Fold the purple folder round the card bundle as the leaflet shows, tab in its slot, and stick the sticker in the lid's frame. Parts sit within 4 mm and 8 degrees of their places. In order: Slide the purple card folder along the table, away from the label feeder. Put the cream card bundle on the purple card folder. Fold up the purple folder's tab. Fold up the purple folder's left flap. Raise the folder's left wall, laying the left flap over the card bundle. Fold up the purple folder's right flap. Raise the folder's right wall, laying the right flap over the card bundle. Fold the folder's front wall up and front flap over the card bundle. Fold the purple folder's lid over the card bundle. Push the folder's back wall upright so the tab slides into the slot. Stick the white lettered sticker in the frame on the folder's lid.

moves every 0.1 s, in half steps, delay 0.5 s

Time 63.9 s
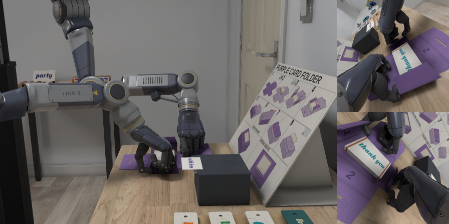C513 R489592463494599485599507508007t517532606i518563608m507544574r490541566l479539559e401536423 L508592495494600501495499600031t516485607i516422608m506457574r490460566l479461560e439547527

R501496533515500503500
R500504534514500501500i500501501 Lt497500501
R499512530510500502500
R501516523
R500514513i499501502
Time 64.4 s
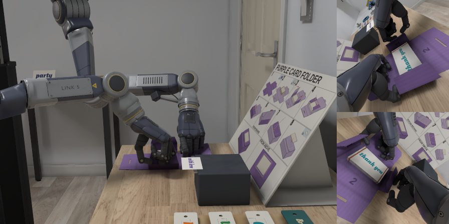C513 R489586466494600492599506508006t517532606i518562607m507544574r490541566l479539559e402535423 L508592495494600501495499600031t516485607i516422608m506457574r490460566l479461560e439547527

hold
Ri499501502
hold
hold
hold
